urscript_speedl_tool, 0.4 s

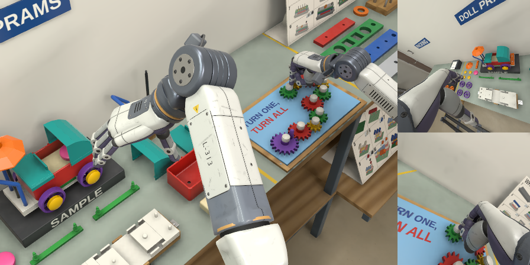R 289 1012 1147, -25 95 18, -59 -30 75, 0, tips 21 44 80, 18 46 124, 6 44 74, -10 40 66, -22 38 60. L -91 654 560, 0 100 0, 100 0 -9, 96, tips 15 12 123, 21 -106 124, 4 -106 125, -13 -107 122, -28 -104 102. Base. Camera 1074, 1 73 68, 100 -1 0

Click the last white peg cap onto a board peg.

speedl(in_tool([-0.003, -0.008, 0.028, 0.00, 0.00, 0.00]), a=5) # right
rq_move(255) # right
set_thumb([0.000, 0.000, 0.000]) # right
set_index([-0.001, 0.009, 0.004]) # right
set_middle([0.000, 0.000, 0.000]) # right
set_ring([0.000, 0.000, 0.000]) # right
set_little([0.000, 0.000, 0.000]) # right
speedl(in_tool([0.000, 0.000, 0.000, 0.00, 0.00, 0.00]), a=5) # left
rq_move(0) # left
set_thumb([0.000, 0.000, 0.000]) # left
set_index([0.000, 0.000, 0.000]) # left
set_middle([0.000, 0.000, 0.000]) # left
set_ring([0.000, 0.000, 0.000]) # left
set_little([0.000, 0.000, 0.000]) # left
set_base([0.000, 0.000, 0.000])
